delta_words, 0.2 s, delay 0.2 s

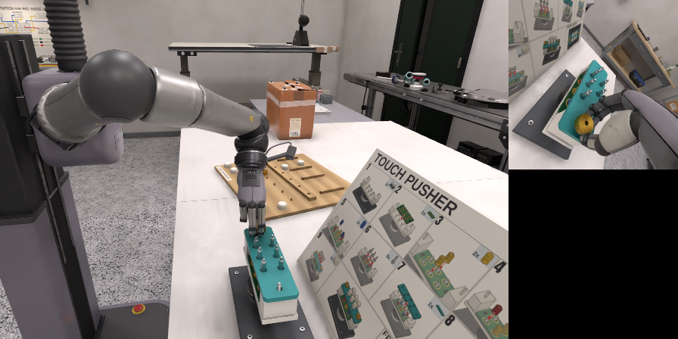R 9 358 545, 0 100 1, -1 1 -100, 15, tips 7 26 103, 20 55 105, 5 51 103, -9 36 47. Base. Camera 1220, 1 39 92, 100 -2 0

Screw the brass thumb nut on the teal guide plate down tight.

R right 4 up 1 near 1 tipaway 0 close 1t500499500i500501500m500500500r500500500 B500500500
